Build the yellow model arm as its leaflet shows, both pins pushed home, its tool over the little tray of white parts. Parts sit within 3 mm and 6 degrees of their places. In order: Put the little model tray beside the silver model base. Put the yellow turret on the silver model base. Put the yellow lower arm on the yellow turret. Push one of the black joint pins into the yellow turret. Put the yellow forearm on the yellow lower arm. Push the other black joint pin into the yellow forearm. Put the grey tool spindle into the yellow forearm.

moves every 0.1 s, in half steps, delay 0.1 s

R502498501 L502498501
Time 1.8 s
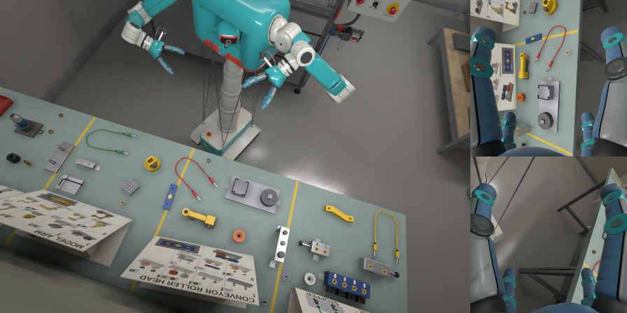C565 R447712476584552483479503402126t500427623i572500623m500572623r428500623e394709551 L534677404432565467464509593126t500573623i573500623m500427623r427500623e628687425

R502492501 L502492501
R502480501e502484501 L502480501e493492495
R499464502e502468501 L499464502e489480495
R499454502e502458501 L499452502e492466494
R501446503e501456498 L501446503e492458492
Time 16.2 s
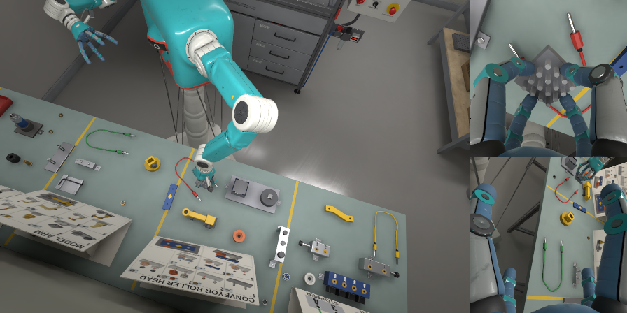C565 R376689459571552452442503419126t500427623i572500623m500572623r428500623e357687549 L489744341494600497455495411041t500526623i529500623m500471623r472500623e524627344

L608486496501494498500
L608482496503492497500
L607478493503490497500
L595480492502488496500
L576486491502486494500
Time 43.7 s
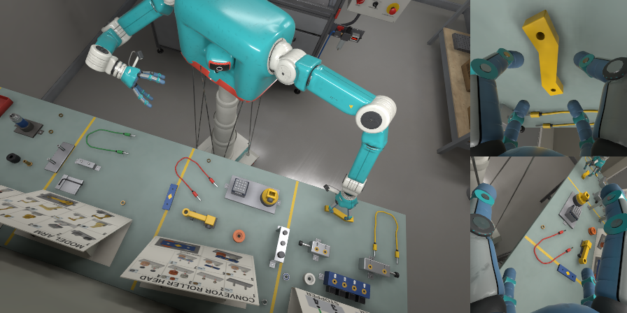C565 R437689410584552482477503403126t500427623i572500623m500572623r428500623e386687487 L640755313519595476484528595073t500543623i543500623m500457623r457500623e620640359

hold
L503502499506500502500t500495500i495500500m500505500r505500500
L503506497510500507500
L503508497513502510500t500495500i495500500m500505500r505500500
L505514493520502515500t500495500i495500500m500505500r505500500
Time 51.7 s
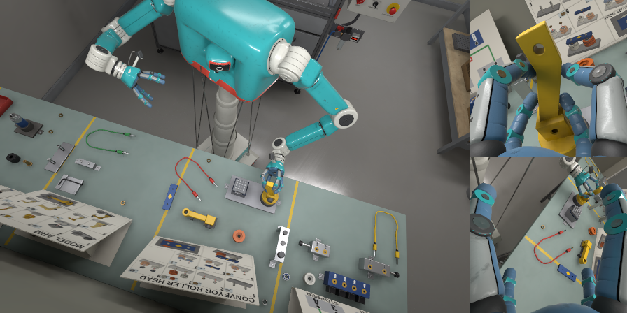C565 R437689411584552482477503403126t500427623i572500623m500572623r428500623e386687487 L557736329469498405410467529040t500527623i526500623m500474623r473500623e627690395

L510498528t500505500i507500500m500493500r494500500
L511498531502502501500m500498500
L515498526507504503500
L528498516520512509500e527444483
L542498505531520513500
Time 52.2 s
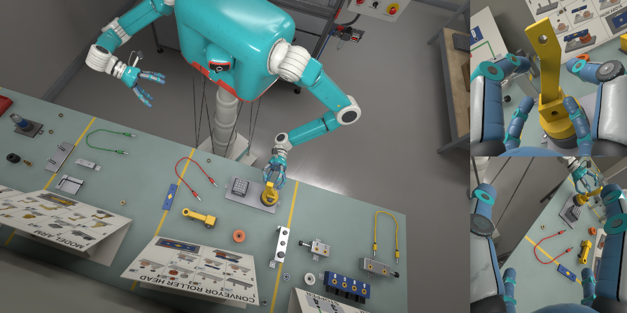C565 R437689411584552482477503403126t500427623i572500623m500572623r428500623e386687487 L560736335467502406412464530055t500534623i534500623m500466623r466500623e629687398

L551494487538524514500
L552490470540524513500
L547486455542524509500
L539482443543524505500
L530478430545520502500
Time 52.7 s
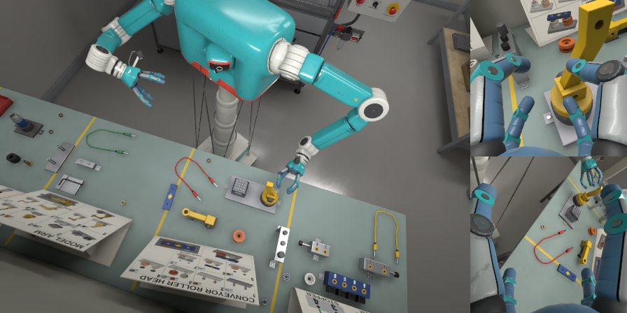C565 R437689411584552482477503403126t500427623i572500623m500572623r428500623e386687487 L572735328445530422424444532055t500534623i534500623m500466623r466500623e635658383

L520474422545516495500
L510472415544508488500
L501472411543500481500
L493474414541490476500
L489476424535484474500
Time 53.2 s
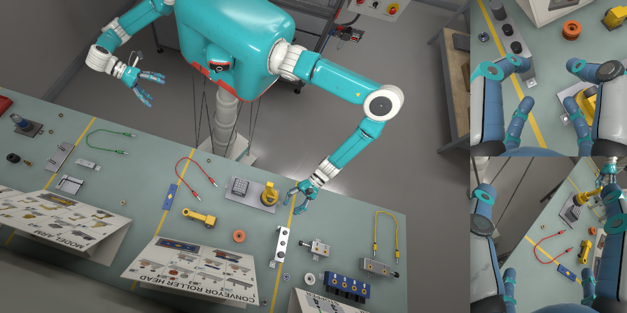C565 R437689410584552482477503403126t500427623i572500623m500572623r428500623e386687487 L575729307444563446420441514055t500534623i534500623m500466623r466500623e622632364

L492482447525482478500
L493490471518486484500
L493494480514486487500e503514497
L496494474510486487500e500518494
L493494471511482483500e507536494
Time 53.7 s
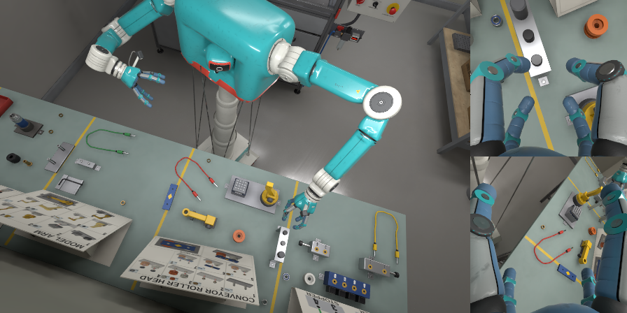C565 R437689411584552482477503403126t500427623i572500623m500572623r428500623e386687487 L573727295464581454411456491055t500534623i534500623m500466623r466500623e619629361

L487496469518474477500
L494504474522466474500
Re499500502 L490502476520464474500e491596481
L493506486518468477500e485610485
L498512495515476485500e485596494
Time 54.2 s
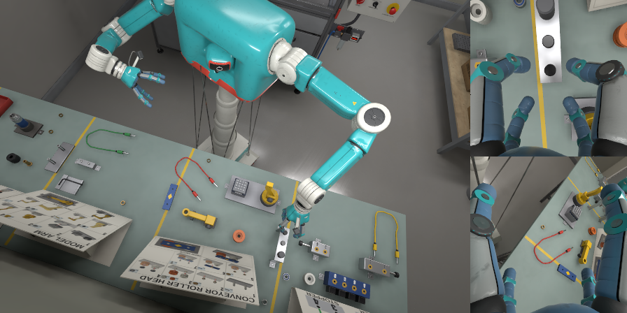C565 R437689410584552482477503403126t500427623i572500623m500572623r428500623e386687487 L570728288493593464410479462054t500534623i534500623m500466623r466500623e619647357

L503512499508486491500e486564496
L502504501502494494500e494528500
L501498503501498498500
hold
hold
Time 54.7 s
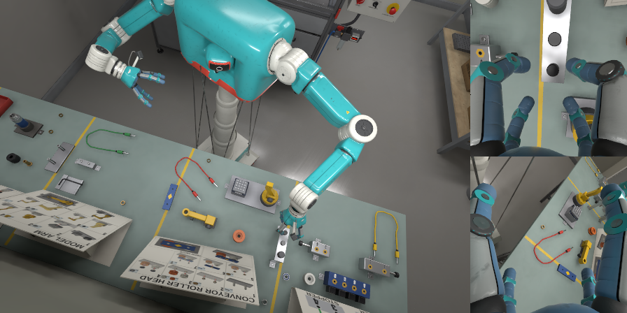C565 R437689410584552482477503403126t500427623i572500623m500572623r428500623e386686487 L570730287502595469413487452054t500534623i534500623m500466623r466500623e616661356

hold
L501504498509502499500t500497500i496500500m500503500r503500500
L500510494519502501500t500495500i495500500m500505500r504500500
L498518488529502504500i495500500m500505500
L498522488534504501500t500495500i495500500m500505500r504500500
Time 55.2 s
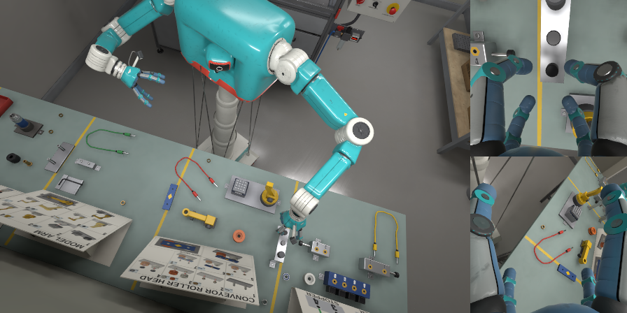C565 R437689411584552482477503403126t500427623i572500623m500572623r428500623e386686487 L570732286502598478413491452048t500530623i531500623m500469623r468500623e614663355

L497520492530504502500t500495500i495500500m500505500r504500500
L498518495523502503500t500495500i495500500m500505500r504500500
L499526497513502501500t500495500i494500500m500505500r504500500
L500530500504500500500t500495500i494500500m500505500r504500500
L502520501t500495500i494500500m500505500r504500500
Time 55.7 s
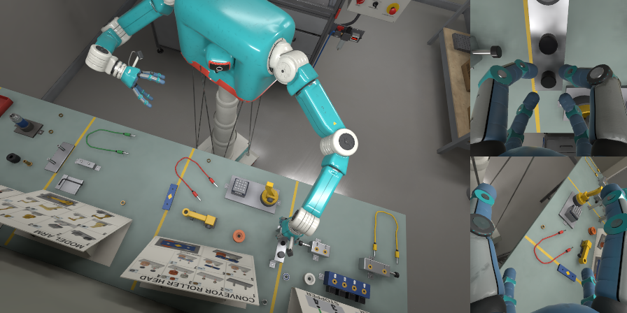C565 R437689410584552482477503403126t500427623i572500623m500572623r428500623e386686487 L570739285500600499411499454034t500523623i524500623m500476623r474500623e603670348

Lt500495500i494500500m500505500r504500500
Lt500495500i495500500m500505500r504500500
Lt500495500i494500500m500505500r504500500
Lt500495500i494500500m500505500r504500500
Lt500495500i494500500m500505500r504500500
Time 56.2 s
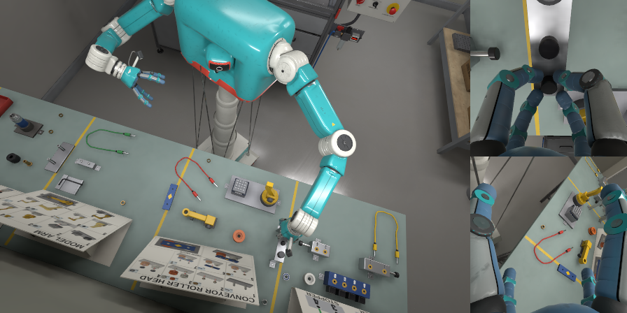C565 R437689410584552482477503403126t500427623i572500623m500572623r428500623e386686487 L570741285500600499412500453020t500515623i516500623m500483623r479500623e602672348

Lt500495500i494500500m500505500r504500500
Lt500501500i499500500m500506500r504500501
Li500500499m500501499r504500500
Lt500501499r505500500
L499496502r506500500
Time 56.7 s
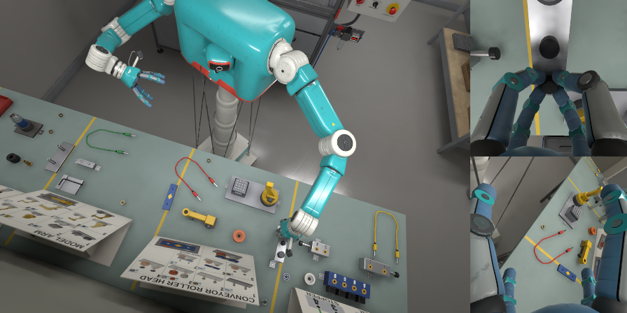C565 R437689411584552482477503403126t500427623i572500623m500572623r428500623e386686487 L570741285500600499412500453016t500515624i514500624m500486624r484500623e602672348

L499476502t500498499i497500499m500503499r502500499
L502452501t500490495i485500492m500515493r512500493
L502442501497502503500t500482490i474500483m500526484r523500484
L503442503491506505500t500478486i468500477m500531478r529500478
L509446508478510510500m500529478r528500479
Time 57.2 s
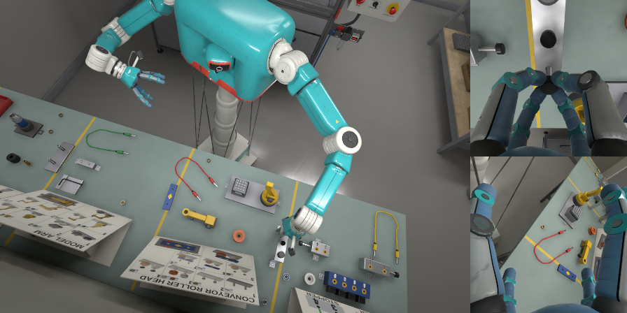C565 R437689410584552482477503403126t500427623i572500623m500572623r428500623e386686487 L570731285498600497411497454012t500513623i512500623m500488623r487500622e605668348

L516450513469512517500i470500478
L520460524468512519500e574432557
L520470530471510518500
L516482533473510517500e555460560
L518494540473508517500e557504576
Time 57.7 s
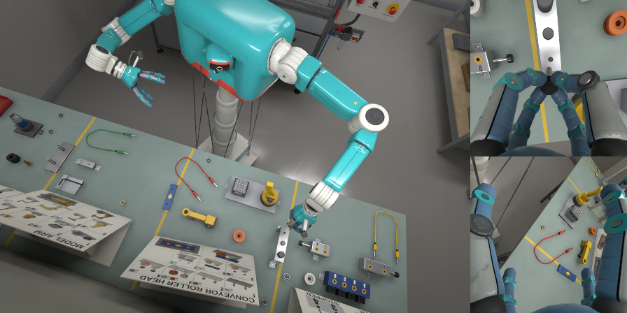C565 R437689411584552482477503403126t500427623i572500623m500572623r428500623e386686487 L573721290482594472409473467011t500513622i512500623m500488622r488500622e622653361

L525500550471506516500e557538591
L531506561467504516500
L530518578464504519500
L526532593460502522500
L518544601459498520500
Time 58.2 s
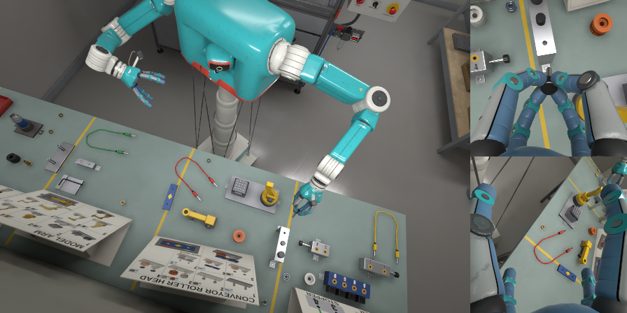C565 R437689410584552482477503403126t500427623i572500623m500572623r428500623e386686487 L579723306466577446415450484011t500513622i512500623m500488622r488500622e636661388

L505550602462496519500
L493556599463494517500
L481562596463492515500
L469562593462492512500
L463562587460490511500
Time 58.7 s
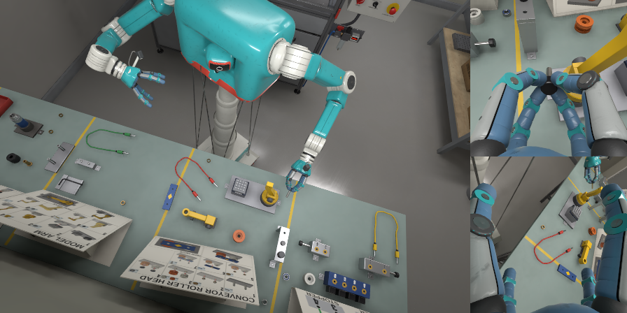C565 R437689411584552482477503403126t500427623i572500623m500572623r428500623e386686487 L578737332460546421424435501011t500513622i512500623m500488622r488500622e630685432

L457558575459488511500
L455550555457486510500
L461536531460486507500
L469522511467490506500
L483508495477494503500m501529479r527500480
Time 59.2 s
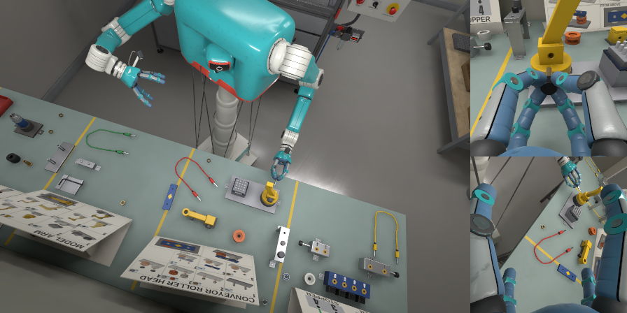C565 R437689411584552482477503403126t500427623i572500623m500572623r428500623e386686487 L568749346468509406429432517011t500513622i512500623m500488622r488500622e606701452

L492500488488496502500
L499498493
hold
L502498501500500500500m501529479
Lm501529479
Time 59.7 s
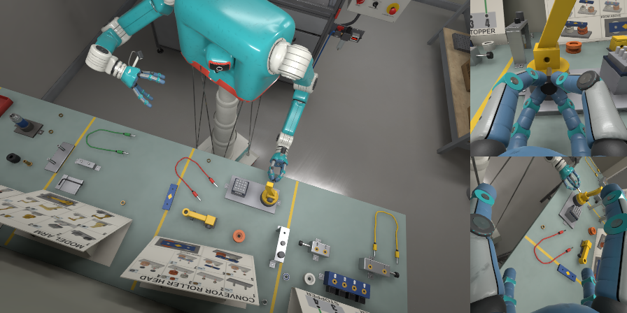C565 R437689411584552482477503403126t500427623i572500623m500572623r428500623e386686487 L566750345471501404429433521011t500513622i512500623m500488622r488500622e601705451

L500496496498500499500m501529479
L498494488495500502500m501529479
L499494482495502502500m501529479
L500496480496502500500m501529479
L497496481497500501500m502529479
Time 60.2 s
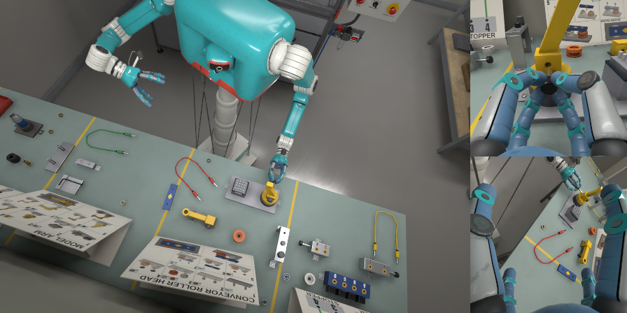C565 R437689411584552482477503403126t500427623i572500623m500572623r428500623e386686487 L566749342470498405429433524011t500513622i512500623m500488622r488500622e601707449

L496496483m502529479
L497498488m502529479
L499498493m502529479
Lm502529479
Lm502529479
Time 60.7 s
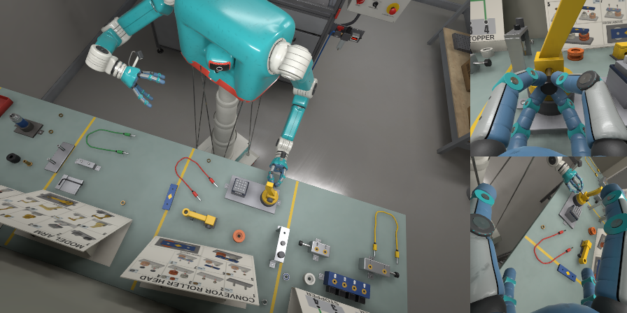C565 R437689411584552482477503403126t500427623i572500623m500572623r428500623e386686487 L565749338470497405430433524011t500513622i512500623m500488622r488500622e600708446

Lm502529479
L498498495m502529479
L496498483m502529479
L495498481m502529479
L497498488m502529479e489508495
Lm502529479e491504501
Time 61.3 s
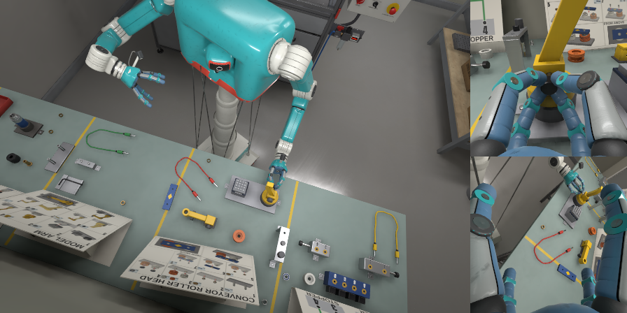C565 R437689410584552482477503403126t500427623i572500623m500572623r428500623e386686487 L564749335470497405430433524011t500513622i512500623m500488622r488500622e600710444

Lm502529479
Lm502529479
Lt500488493i482500489m501517490r516500490
Lt500499499i498500499m500502499r502500499
Lt500501500i501500500m500499500r499500500
Lt500502500i502500500m500498500r498500500
